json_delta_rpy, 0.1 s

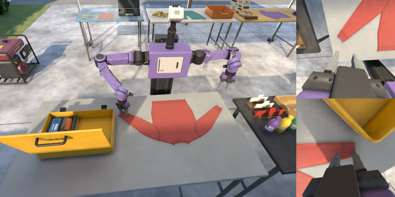R 393 -376 40, 0 0 -100, -60 -80 0, 40. L 338 383 212, 0 0 -100, -23 -97 0, 42. Base. Camera 1225 -284 999, -71 8 -70, 8 100 3

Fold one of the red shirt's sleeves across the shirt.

{"right": {"position": {"x": 0.2, "y": -0.3, "z": -0.2}}, "left": {"position": {"x": 0.4, "y": 0.1, "z": 0.2}, "rotation": {"roll": -0.1, "pitch": -0.1, "yaw": 0.1}, "grip": 0.41}}
